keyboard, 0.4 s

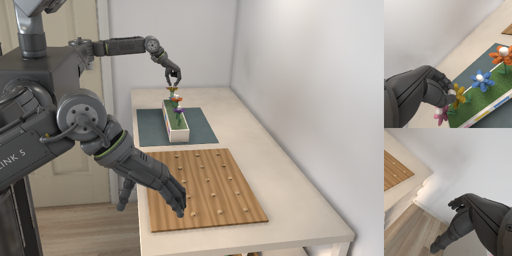R -57 375 482, 0 100 0, 100 0 8, 81, tips 13 -10 103, 18 89 104, 3 90 105, -11 90 102, -24 88 86. L -68 487 1517, 0 100 0, -99 0 -17, 9, tips 13 -28 104, 19 -51 105, 6 -49 106, -8 -34 53, -18 -34 48. Base. Camera 661, 2 42 91, 100 -4 0

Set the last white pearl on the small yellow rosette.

L> f3 x3
